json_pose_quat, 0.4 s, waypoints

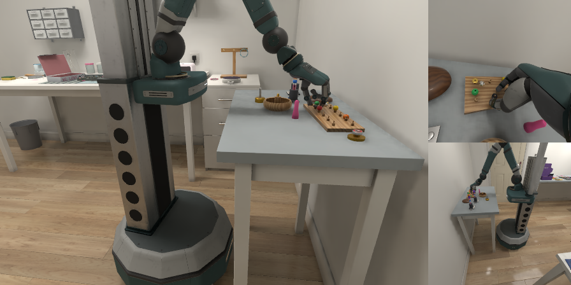R 565 1 832, 16 28 -95, 90 -43 2, 12, tips 15 28 124, 15 66 125, 6 44 74. Base. Camera 477 -845 1033, -27 88 -39, 96 28 -3
{"arm": {"position": [0.565, 0.001, 0.832], "rotation": [0.078, -0.835, -0.526, -0.142], "gripper": 0.012, "thumb": [0.015, 0.028, 0.124], "index": [0.015, 0.066, 0.125], "middle": [0.006, 0.044, 0.074]}, "base": [0.000, 0.000, 0.000]}

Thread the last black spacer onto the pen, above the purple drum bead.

{"arm": {"position": [0.565, 0.001, 0.826], "rotation": [0.076, -0.836, -0.525, -0.142], "gripper": 0.011, "index": [0.015, 0.065, 0.125]}}
